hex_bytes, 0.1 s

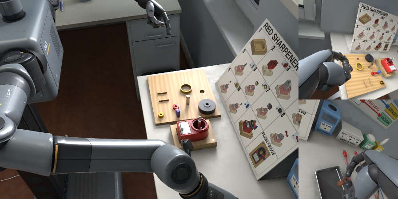R 114 725 312, 0 100 1, 93 1 -36, 0, tips 17 34 109, 25 56 110, 6 45 64, -14 43 57. L -34 624 981, -18 58 -80, -94 -35 -5, 0, tips 35 -77 94, 29 -110 121, 6 -40 65, -13 -37 60. Base. Camera 1690, -5 71 70, 100 7 0

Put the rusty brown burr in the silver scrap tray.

800800800800800800FFF8008008008008008008008008008008008008038047F9800800800FFF800800800800800800800800800800800800800800800
